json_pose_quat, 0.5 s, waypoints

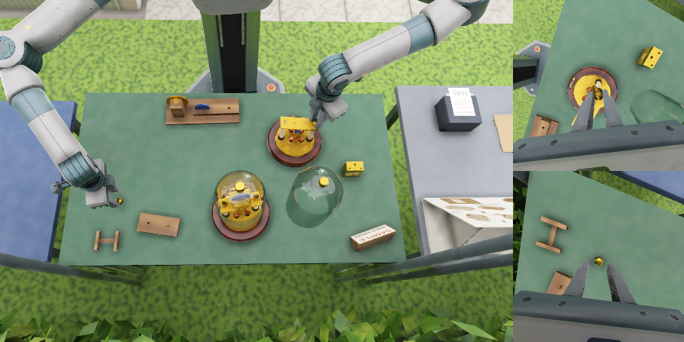R 621 -452 57, 0 0 -100, -100 -6 0, 40. L 492 205 169, 0 0 -100, 90 44 0, 19. Base. Camera 987 -85 1189, -33 8 -94, 14 99 3
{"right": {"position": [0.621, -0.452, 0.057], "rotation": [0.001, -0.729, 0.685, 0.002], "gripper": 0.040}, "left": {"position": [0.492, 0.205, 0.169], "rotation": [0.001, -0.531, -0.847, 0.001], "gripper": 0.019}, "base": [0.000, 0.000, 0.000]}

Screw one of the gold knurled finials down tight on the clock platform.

{"left": {"rotation": [0.001, -0.542, -0.840, 0.001], "gripper": 0.034}}
